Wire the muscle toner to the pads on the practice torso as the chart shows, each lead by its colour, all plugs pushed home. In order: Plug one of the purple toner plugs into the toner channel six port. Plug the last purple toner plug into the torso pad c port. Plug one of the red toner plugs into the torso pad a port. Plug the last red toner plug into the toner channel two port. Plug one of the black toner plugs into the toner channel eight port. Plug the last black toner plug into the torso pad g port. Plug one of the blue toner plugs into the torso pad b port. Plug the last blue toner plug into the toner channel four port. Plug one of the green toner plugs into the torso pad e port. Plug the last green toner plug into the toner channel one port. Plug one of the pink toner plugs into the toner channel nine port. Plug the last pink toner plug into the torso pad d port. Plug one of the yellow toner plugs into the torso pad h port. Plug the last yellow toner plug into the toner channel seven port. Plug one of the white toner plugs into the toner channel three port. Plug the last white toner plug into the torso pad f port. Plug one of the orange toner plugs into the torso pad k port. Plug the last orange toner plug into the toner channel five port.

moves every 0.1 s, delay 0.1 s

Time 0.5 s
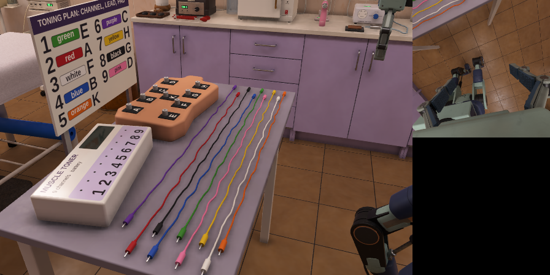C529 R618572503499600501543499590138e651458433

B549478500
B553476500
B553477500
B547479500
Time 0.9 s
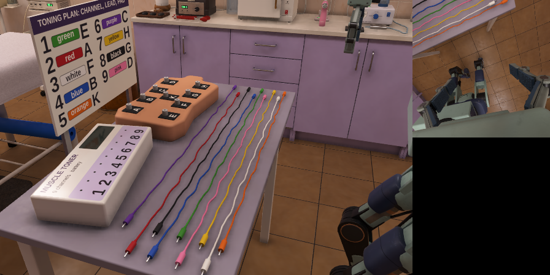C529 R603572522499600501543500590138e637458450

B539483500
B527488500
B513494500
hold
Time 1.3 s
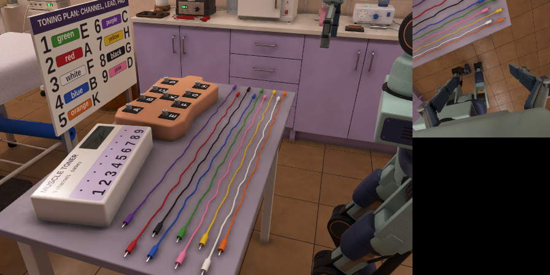C529 R592572534500600500543500590138e624458464

hold
hold
hold
hold
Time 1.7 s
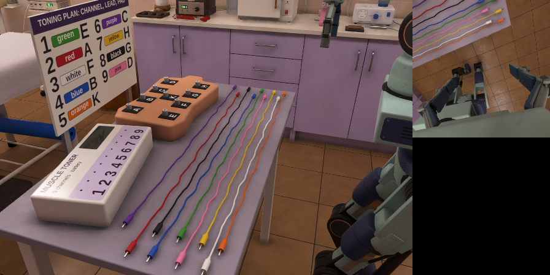C529 R592572534499600501543500590138e624458465

R492500493499502499460
R483501485499504498460
R474501477498506496460
R467500471497508495460
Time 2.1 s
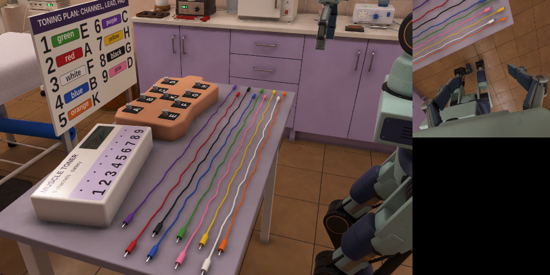C529 R588572530501600499547500588126e623458465

R462500468496510494460
R460500466496511494460
R459499465495511495460
R459499464495512495460
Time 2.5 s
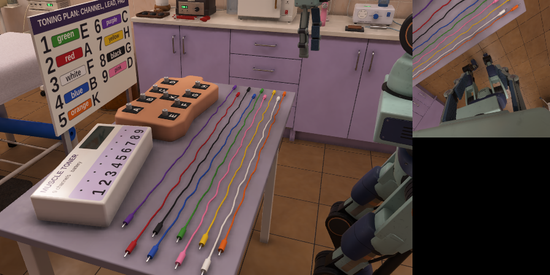C529 R571572515510599493560499580070e619458467

R459500464494512495471
R458500465494512495500
R458500464494512495500
R458500464494512495500
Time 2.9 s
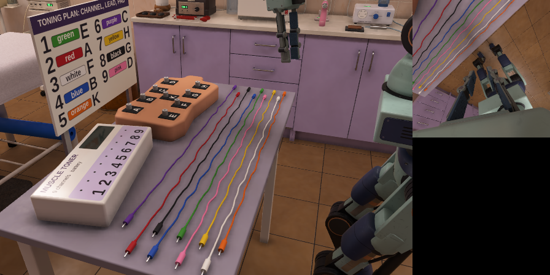C529 R553572500517597483573499568034e609460473

R458500464493512496500
R458500465493512497500
R458500465493512497500
R458500464493512497500
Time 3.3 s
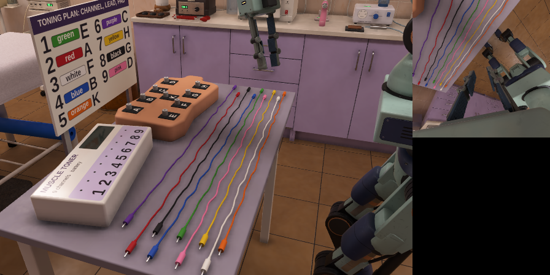C529 R535572484519594471584499554034e596465478

R458501464492512497500
R458501464492513497500
R458504464492513498500
R459507465492513498500e474518508
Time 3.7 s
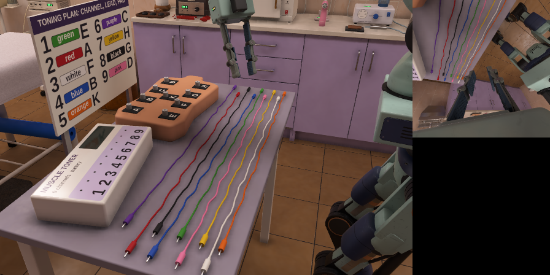C529 R517572468518589458592499538034e583472481

R459510465492514499500
R459513467491514499500
R461518467491513499500
R461522468491513500500
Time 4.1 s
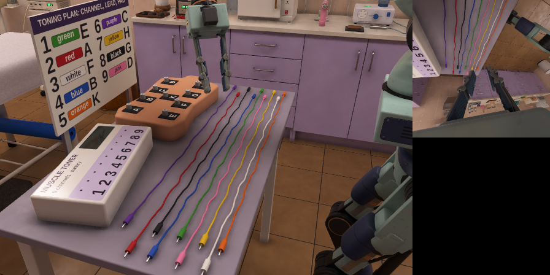C529 R500577453512582444598499520034e571480484

R463526469491514501500
R465529471492514501500
R467533472492514501500
R467536473492514502500
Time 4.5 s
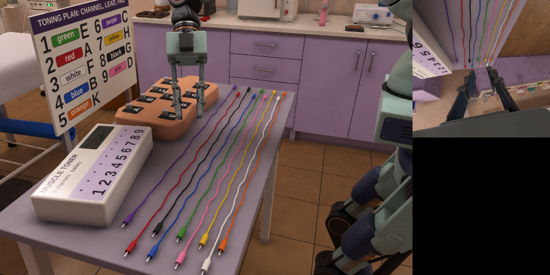C529 R484588439502574433600499501034e560491484

R469538475492513502500
R470539475492513503500
R471539476492513503500
R473538477493513503500
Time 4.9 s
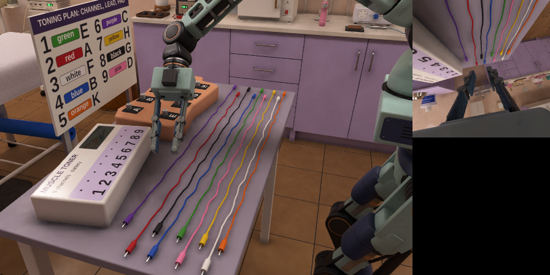C529 R471605427488565425598499483034e551505486

R477535482495511503500
R482530486496509503500
R488521491497506502500
R492513496498504502500
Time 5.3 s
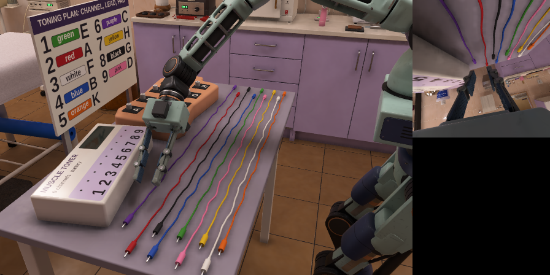C529 R462618419476558422595499469034e544520487

R496507499
hold
R500501500
hold
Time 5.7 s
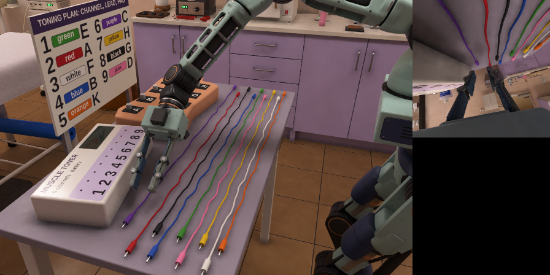C529 R461621418473557422594500467034e543524488

hold
R495506493500501500485
R490512486
R488516482
R488516482501501500500
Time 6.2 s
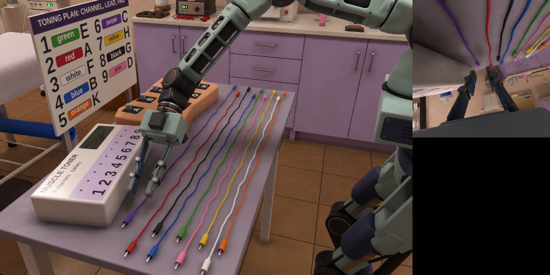C529 R459623415473557423594500467026e542527486

R489516484
R491516488500501500500
R495516494
R498513498
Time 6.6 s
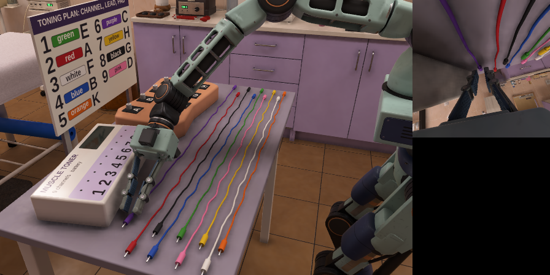C529 R454630409472558423594500466019e538535479

R500507500
hold
R501507499501501499481
hold
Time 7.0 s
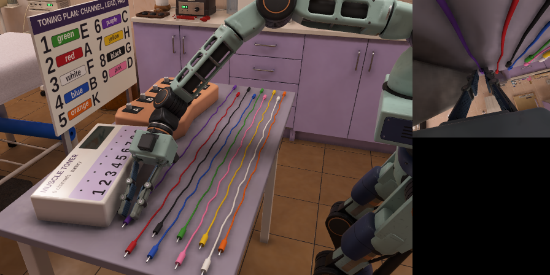C529 R453632408471557423594501466018e538537479

hold
hold
hold
hold
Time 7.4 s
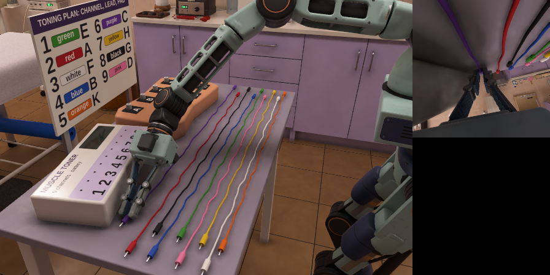C529 R453632408470557423594501465011e538537479

hold
hold
R509498500502497498500
R514490502504495497500
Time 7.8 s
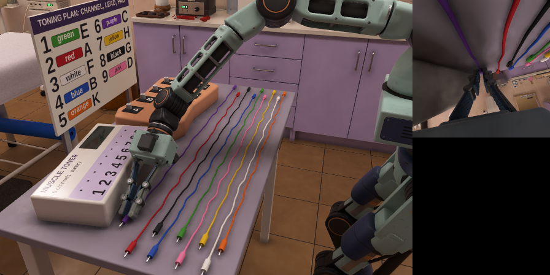C529 R453632408471557423594501465010e538537479

R516480503506492498500
R516475504509489498500
R516474504511487497500
R517474503512486497500
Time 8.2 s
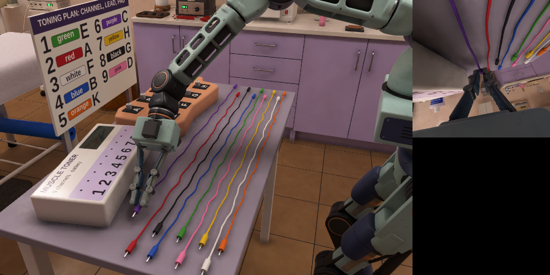C529 R460624410482566427597501477010e540526476

R516474504513486497500
R514474504513485498500
R513474503513485499500
R512474503513485500500
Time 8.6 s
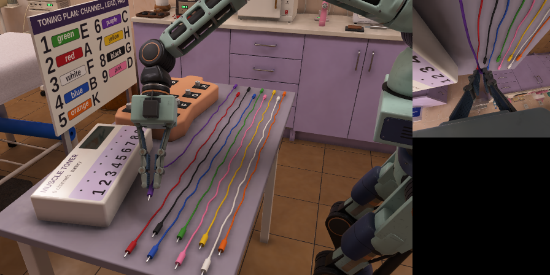C529 R466613411498579438600501498010e542515466

R511474503513485501500
R509476503513485501500
R506478504513485501500
R504479505513485502500
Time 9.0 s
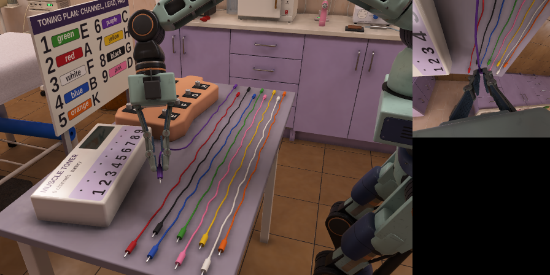C529 R471602412508589455598501520010e545508457

R502481507513485504500
R501483507512485504500
R499487509512486504500
R497490512512486505500
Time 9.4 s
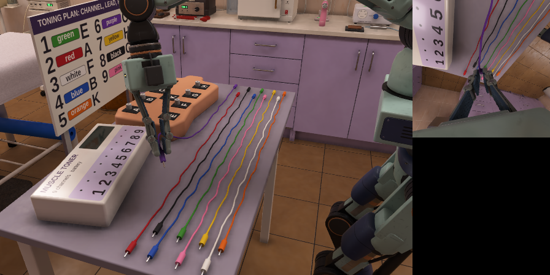C529 R472594415511596474591500541010e547505450

R496492514511485506500
R494493515510485507500
R492496517510486508500
R490498519511486508500
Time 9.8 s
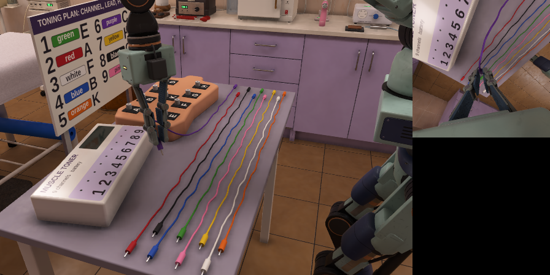C529 R469591422505600492580501559010e549503445

R488499520510486508500
R486501521509486509500
R484502521508485510500
R483501521508485510500
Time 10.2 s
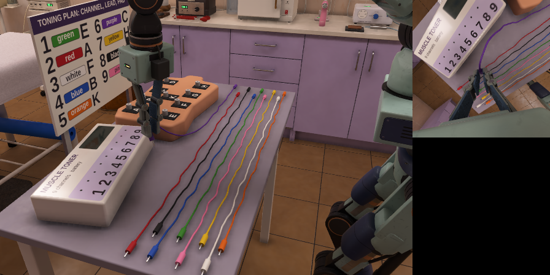C529 R464591430492600506566500575010e551499443

R482501521508486510500
R480502521507486511500
R479503521506486511500
R479504521506486512500
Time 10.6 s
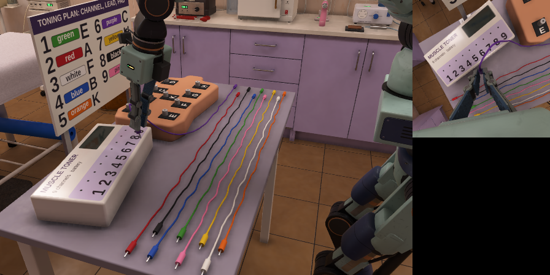C529 R456592439475596514548500588010e554496444

R479505520505486512500
R479506518504486512500
R478512517504486512500
R478518513503487511500
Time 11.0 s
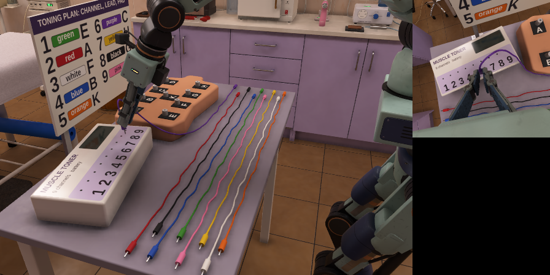C529 R446594448456589513529500596010e555493447

R481522508502490509500
R484523505501493507500
R489518502500496504500
R493511501500498502500
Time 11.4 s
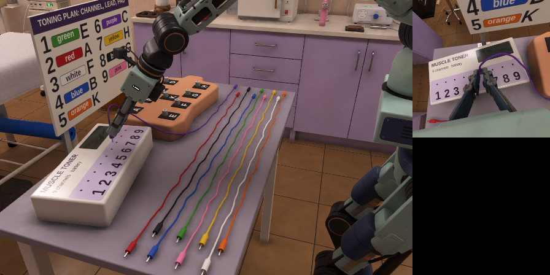C529 R438604451444583509515499599010e551498450

R497506501500499501500
hold
R500501500
hold
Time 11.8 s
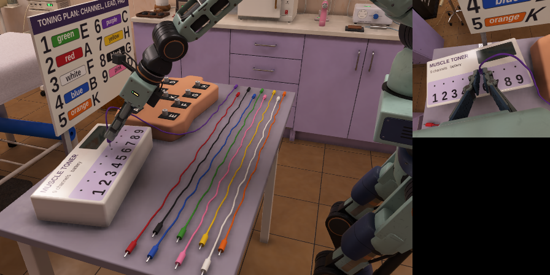C529 R437606452443582508514500599010e550500451

hold
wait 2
R501502500502500500500
R501504500504500500500
hold
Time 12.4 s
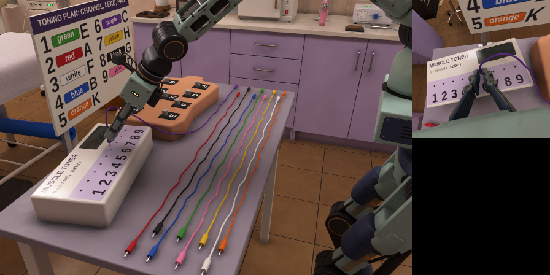C529 R437606451443582509514499599010e550500450

R501502499502500500500
R501503500
R501505499
R500506500
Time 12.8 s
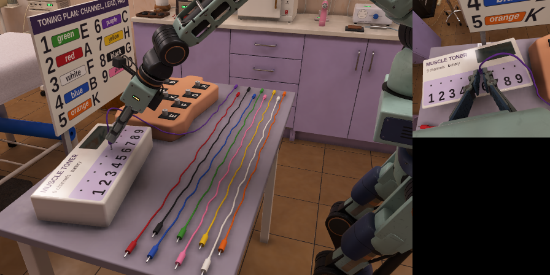C529 R438607451443581512514496599010e549501447

R500506500
R500505500
R500504500500500500500
hold
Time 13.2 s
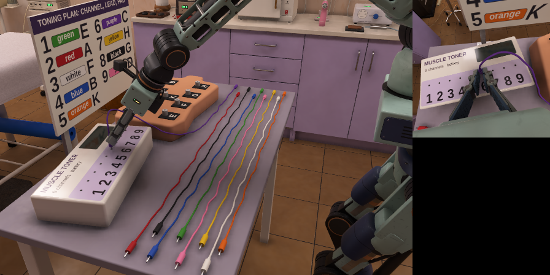C529 R438609451443581512514495599010e549502446

hold
R500504500
R500506500
R500511500
R501514500
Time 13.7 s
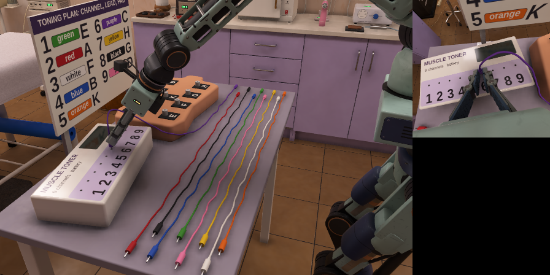C529 R438609451442581512514495599010e549502446

R503515500
R503518500
R503518500
R502513500
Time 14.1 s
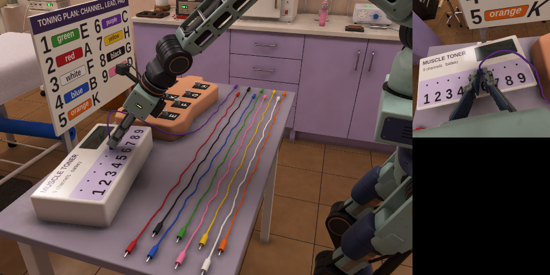C529 R438612451441580512514496599011e548504444

R501509500
R500504500
R500502500
R500500500
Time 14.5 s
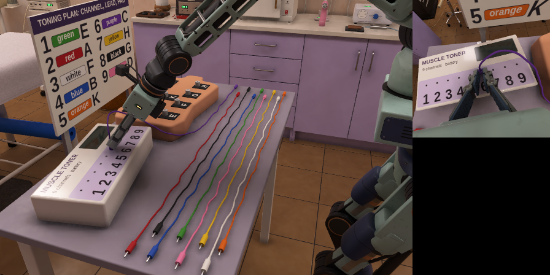C529 R438612451442580512514495599010e549504445

hold
R500500500
hold
hold
R500500500500500500510
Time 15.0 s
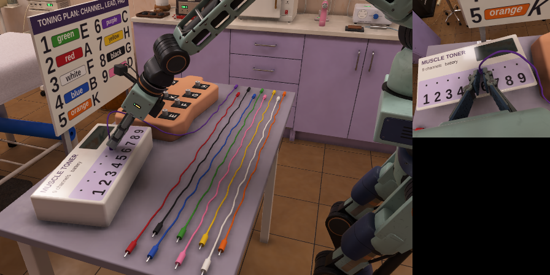C529 R438612451443581512514495599010e548504445

R500500500500500500508
hold
hold
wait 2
R505492500498500500500
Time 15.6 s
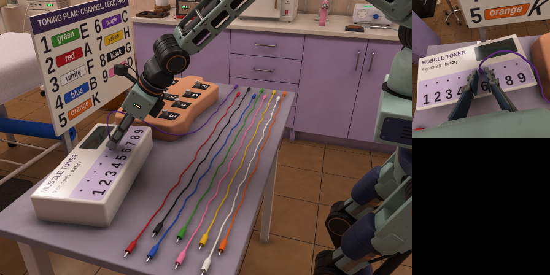C529 R438612451443581512514495599019e548504445

R511483501496499499521
R516475508496497497500
R519472516497495495500
R521472526498492492500
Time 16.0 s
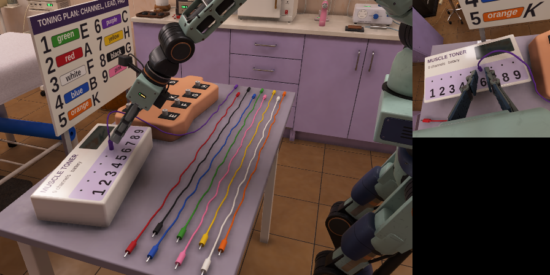C529 R442605452444582508512499599026e552497452

R523473535499490489500
R524478543499488487500
R525484546499487487500
R526490548500487487500
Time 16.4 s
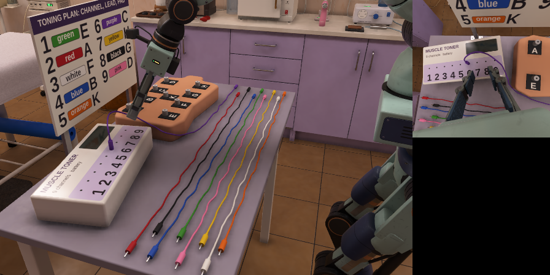C529 R451594467456590500498499600040e558489473

R526493549501487486500
R527496550502487486500e504512533
R527497551502488486500
R527498551503488487500
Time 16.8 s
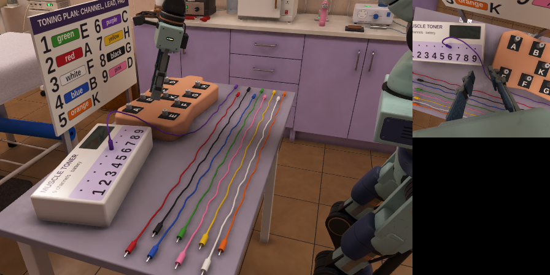C529 R463591487474597495479499598040e562491489

R526498550504487487500
R527499551505487487500
R527499551505487487500
R528499550506487487500
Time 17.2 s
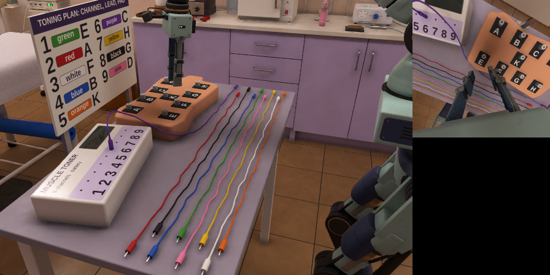C529 R474590509494600498461500592040e562497497

R528500550507488488500
R528500551508487488500
R528500550508487488500
R527501549509487489500
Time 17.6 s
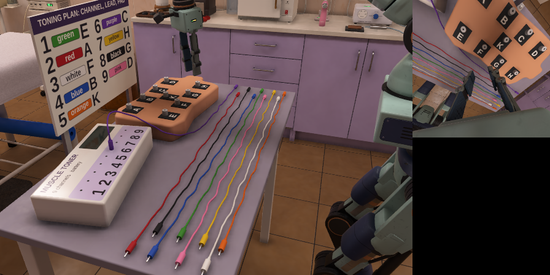C529 R486589531511599507444500583040e560502501

R527503549510487489500
R527506548510487490500
R526510546511487490500
R526514544511486491500
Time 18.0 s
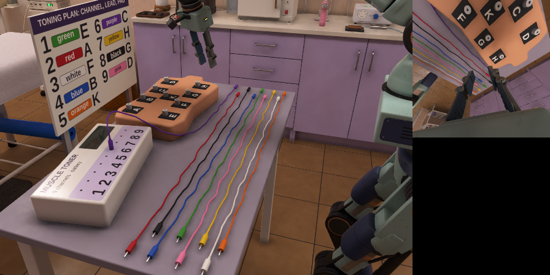C529 R498591552524594524429500570040e560505504

R524520541511486491500e504501506
R522527537512487492500e502503505
R520534534512487493500
R519538531512487494500
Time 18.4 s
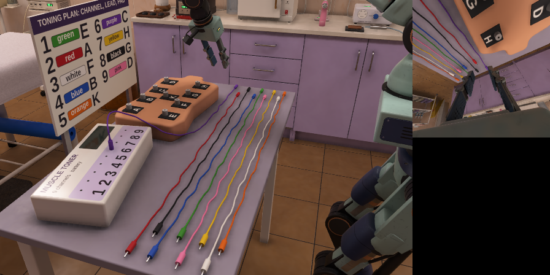C529 R509599571529585544416500555040e561505507

R517540528512487495500
R514538522510489496500
R511534516508492497500
R507524510505494499500
